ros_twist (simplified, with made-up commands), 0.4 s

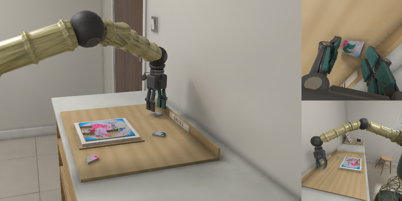R 924 59 861, -1 0 -100, 94 33 -1, 54. Camera 365 -1326 1342, 34 89 -29, 94 -35 2

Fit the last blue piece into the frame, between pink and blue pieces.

twist: {linear: {x: 0.001, y: 0.001, z: -0.012}, angular: {x: 0.00, y: 0.00, z: 0.00}}
gripper: {position: 0.054}
